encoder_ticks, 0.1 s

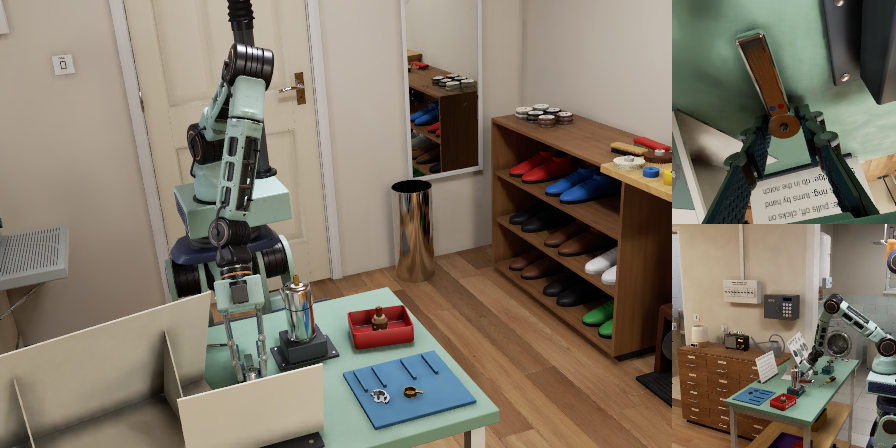R joints -13 48 -25 119 -35 -23 46, 587 -81 29, 55 -8 -83, 14 99 0, 33. Torso joints 442. Base. Camera 1865 -289 838, -88 29 -37, 34 94 -8
1895,2596,1764,3405,1652,1788,2574,33,442,0,0,2048

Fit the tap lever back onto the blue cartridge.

1908,2529,1777,3425,1623,1840,2584,20,443,0,0,2048
